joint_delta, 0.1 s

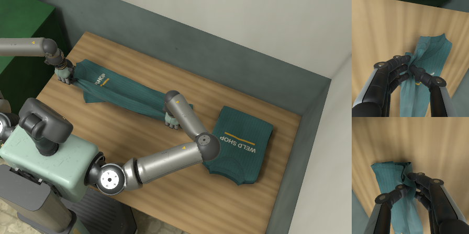R joints 116 52 -125 115 -66 -2 -30, 528 -292 90, 21 -1 -98, -98 0 -21, 2, tips 0 -7 143, 23 3 144, 0 12 147, -23 5 145. L joints 118 53 -124 117 -67 0 -30, 521 283 104, 20 -1 -98, 98 -1 20, 1, tips 0 6 142, 23 -8 145, 0 -13 146, -23 -8 144. Torso joints 679. Base. Camera -246 -539 1671, 45 14 -88, 41 -91 6

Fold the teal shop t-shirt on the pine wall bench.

R464522526522492463503498t500509496i500500500m500489496r500497499 L488515492528511467512499t500494497i500501499m500507497r500501499 B500500500
